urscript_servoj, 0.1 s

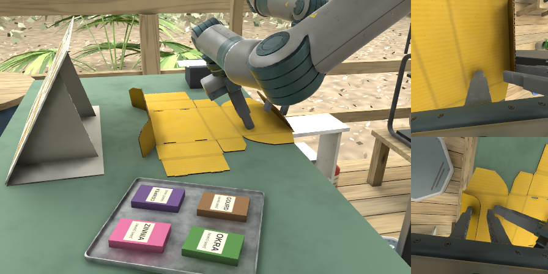R joints 64 14 -103 128 43 -93 5, 388 27 54, 25 9 -96, 90 35 27, 38. L joints 52 24 -74 95 81 -92 -3, 456 51 16, -40 -16 -90, -84 -32 43, 0. Torso joints 788. Base. Camera 440 1044 434, 12 -90 -42, -99 -14 1
servoj([1.1210, 0.2433, -1.7939, 2.2392, 0.7547, -1.6241, 0.0815]) # right
rq_move(180) # right
servoj([0.9082, 0.4214, -1.2957, 1.6550, 1.4201, -1.6139, -0.0471]) # left
rq_move(255) # left
set_torso([0.788])
set_base([0.000, 0.000, 0.0000])

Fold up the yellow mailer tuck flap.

servoj([1.1246, 0.2448, -1.7810, 2.2783, 0.7910, -1.6530, 0.1031]) # right
servoj([0.8968, 0.4194, -1.3015, 1.6485, 1.4130, -1.6035, -0.0524]) # left
set_torso([0.787])
set_base([0.000, 0.000, 0.0001])
